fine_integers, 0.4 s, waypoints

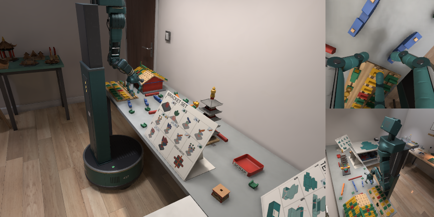R 146 -119 85, 5 1 -100, -99 11 -5, 51, tips 0 -34 152, 29 17 152, -29 17 152. Base. Camera -503 -1500 729, 50 74 -45, 84 -53 5
14554,-11928,8474,-20639,23067,-409,5125,0,-3400,15229,2942,1699,15249,-2927,1690,15230,0,0,0

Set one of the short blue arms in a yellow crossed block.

9677,-12153,6874,-18942,25089,65,5136,0,-3427,15226,2980,1647,15243,-2923,1714,15225,26,0,-1
